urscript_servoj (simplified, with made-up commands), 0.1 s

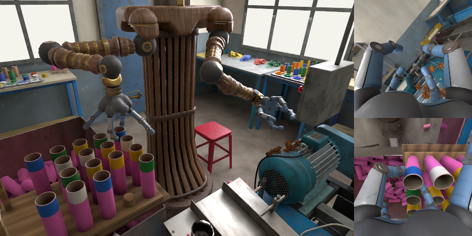R joints 96 89 -90 129 89 -91 68, 447 -503 1089, 0 0 -100, 82 -57 0, 48, tips 0 -35 178, 145 0 158, 0 33 178, -145 0 158. L joints -43 83 137 133 28 -116 -29, 644 246 1085, 97 -26 0, -26 -97 0, 79, tips 0 50 179, 49 0 179, 0 -49 179, -49 0 179. Torso joints 399. Base. Camera 1321 -666 1598, -80 40 -45, 44 90 1
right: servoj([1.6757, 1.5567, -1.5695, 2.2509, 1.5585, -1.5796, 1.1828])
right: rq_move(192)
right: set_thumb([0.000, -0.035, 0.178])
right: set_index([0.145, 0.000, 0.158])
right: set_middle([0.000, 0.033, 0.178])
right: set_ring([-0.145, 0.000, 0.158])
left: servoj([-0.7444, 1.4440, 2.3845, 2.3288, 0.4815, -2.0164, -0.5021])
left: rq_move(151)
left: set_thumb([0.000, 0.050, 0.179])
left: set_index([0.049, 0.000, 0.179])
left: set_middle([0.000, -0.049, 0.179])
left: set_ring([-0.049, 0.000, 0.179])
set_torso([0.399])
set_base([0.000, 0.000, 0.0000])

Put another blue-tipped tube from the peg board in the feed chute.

right: servoj([1.6630, 1.5984, -1.5057, 2.2626, 1.6215, -1.6119, 1.1957])
right: rq_move(213)
right: set_thumb([0.000, -0.028, 0.176])
right: set_index([0.137, 0.000, 0.164])
right: set_middle([0.000, 0.023, 0.174])
right: set_ring([-0.137, 0.000, 0.164])
left: servoj([-0.7427, 1.4408, 2.3870, 2.3252, 0.4837, -2.0171, -0.5033])
left: rq_move(152)
left: set_index([0.050, 0.000, 0.179])
set_torso([0.401])
set_base([0.000, 0.000, 0.0001])
